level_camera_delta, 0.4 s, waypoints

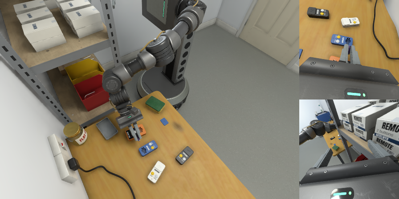R -242 403 868, 10 27 -96, -99 -1 -10, 110. L -48 705 284, 38 65 -66, -87 0 -50, 8. Camera 772, 1 82 57, 100 -1 0

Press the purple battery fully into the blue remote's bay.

R500500500 L503502497500498500492
